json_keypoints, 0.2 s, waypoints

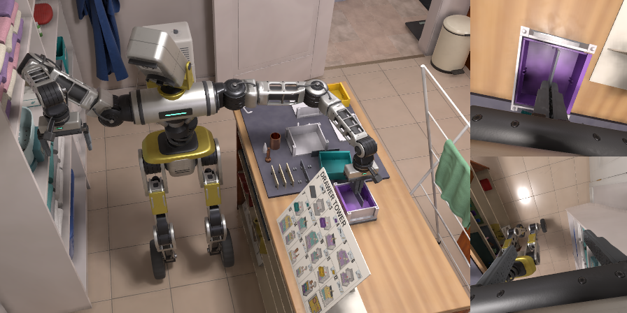R 322 -336 457, 0 0 -100, 0 -100 0, 110. L 380 614 101, 7 0 -100, 3 -100 0, 2. Base. Camera 1463 -46 1547, -67 13 -73, 19 98 -1
{"right": {"points": [322.3, -335.8, 577.5, 322.3, -270.8, 457.5, 322.4, -400.8, 457.5]}, "left": {"points": [371.6, 614.2, 220.7, 380.4, 603.2, 101.0, 379.8, 625.3, 101.0]}, "base": [0.0, 0.0, 0.000]}

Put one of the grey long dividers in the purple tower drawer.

{"right": {"points": [322.0, -335.8, 577.4, 322.0, -270.8, 457.4, 322.1, -400.8, 457.4]}, "left": {"points": [370.6, 614.4, 217.7, 379.4, 604.5, 98.0, 378.8, 624.5, 98.0]}}
